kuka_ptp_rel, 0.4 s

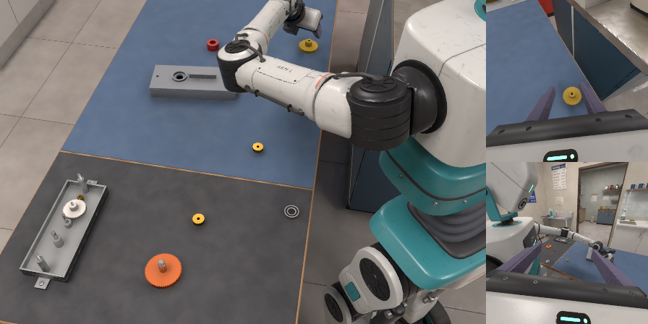R joints 22 47 37 130 -45 89 -5, 275 -197 428, 16 97 -19, 97 -19 -16, 128. L joints 72 18 -84 69 -100 41 -8, 639 -45 59, 38 -57 -73, -83 -56 1, 62. Torso joints 401. Base. Camera -312 654 883, 57 -29 -77, -46 -89 0

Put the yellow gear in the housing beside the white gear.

R: PTP_REL {A1 0.06, A2 0.05, A3 -0.09, A4 0.03, A5 -0.02, A6 -0.07, A7 0.03}
L: PTP_REL {A1 -0.23, A2 0.08, A3 -0.09, A4 0.30, A5 -0.14, A6 -0.17, A7 -0.03}
